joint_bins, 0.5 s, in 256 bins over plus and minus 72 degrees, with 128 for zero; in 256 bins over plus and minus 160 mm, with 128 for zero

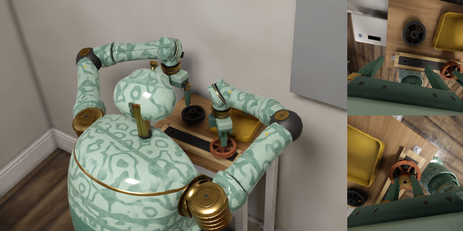R joints 117 7 -102 95 -105 94 -86, 465 27 84, -1 0 -100, -61 -79 0, 29. L joints 117 57 -90 113 142 -119 104, 476 262 151, 0 -1 -100, 12 -99 1, 110. Torso joints 218. Base. Camera -486 -813 1294, 50 57 -65, 69 -71 -9

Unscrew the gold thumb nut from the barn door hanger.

132 127 123 128 135 121 34 54 128 128 128 128 128 128 128 255 128 128 128 128
